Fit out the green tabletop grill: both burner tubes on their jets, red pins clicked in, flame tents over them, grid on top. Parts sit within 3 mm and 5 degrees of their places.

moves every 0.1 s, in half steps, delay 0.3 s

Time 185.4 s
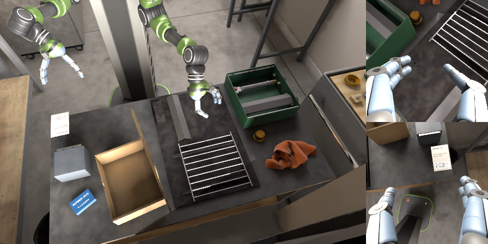C560 R376691415510587451402500479126t500425646i512574647m488574647e364666521 L528713392553581476438517424065t500542645i512459647m488460646e465671491

L386522527508540475500
L394520544503542477500
L407518554502542481500
L425516557498538484500
L448510545498528488500
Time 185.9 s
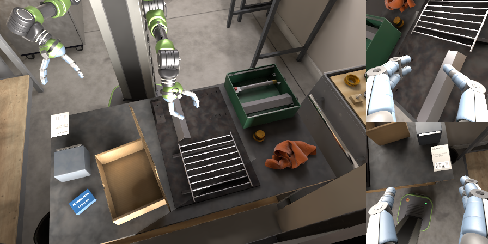C560 R376691415510587451402500479126t500425646i512574647m488574647e364666521 L504717393560573467425537445065t500542645i512459647m488460646e465669503

L471506527
hold
L497500503500502500500
hold
hold
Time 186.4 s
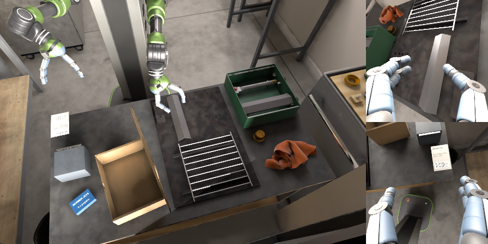C560 R376691415510587451402500479126t500425646i512574647m488574647e364666521 L491720401559567454419544462065t500542645i512459647m488460646e468665519

L503506499509500510500
L506510496516500520500
L508516492524500530500
L508518492529500534500
L510520491530500537500
